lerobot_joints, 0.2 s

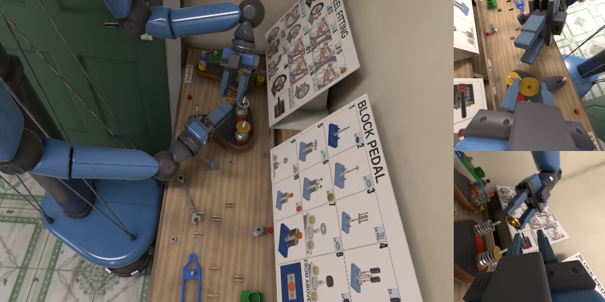R joints -11 -11 85 124 -46 154, 482 -1 197, 65 74 20, 0 -26 97, 33. L joints -1 15 92 40 -109 -104, 499 70 182, -12 -61 -79, -89 42 -19, 40. Torso joints 815. Base. Camera 432 -544 865, 7 52 -85, 99 3 11
{"right_j1.pos": -11.0, "right_j2.pos": -11.0, "right_j3.pos": 85.1, "right_j4.pos": 123.8, "right_j5.pos": -46.3, "right_j6.pos": 154.4, "right_grip.pos": 35, "left_j1.pos": -1.3, "left_j2.pos": 15.3, "left_j3.pos": 92.0, "left_j4.pos": 40.2, "left_j5.pos": -109.5, "left_j6.pos": -104.3, "left_grip.pos": 43, "t1.pos": 815.3, "forward.pos": 0.0, "left.pos": 0.0, "turn_left.pos": 0.0}

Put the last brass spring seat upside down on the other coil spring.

{"right_j1.pos": -11.0, "right_j2.pos": -11.0, "right_j3.pos": 85.1, "right_j4.pos": 123.8, "right_j5.pos": -46.3, "right_j6.pos": 154.4, "right_grip.pos": 35, "left_j1.pos": -7.1, "left_j2.pos": 17.1, "left_j3.pos": 93.1, "left_j4.pos": 24.0, "left_j5.pos": -111.5, "left_j6.pos": -112.6, "left_grip.pos": 36, "t1.pos": 815.3, "forward.pos": -0.1, "left.pos": 0.0, "turn_left.pos": 0.0}
